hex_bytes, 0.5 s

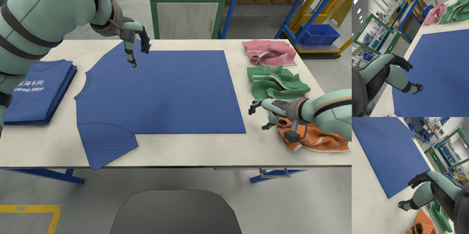R 268 413 236, 0 100 0, -38 0 93, 50, tips 13 9 105, 18 71 106, 3 73 105. L -100 259 348, 0 100 0, -38 0 -93, 50, tips 13 -9 105, 18 -71 106, 4 -73 105. Base. Head 0 49. Camera 1302, 0 86 51, 100 0 0

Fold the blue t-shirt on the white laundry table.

8798558778037FE43A85F80182C7FF8007D78008007E47FA6F5A86A8480C80EBAE85E8007D47FF80082980080081C7FA800800800800800
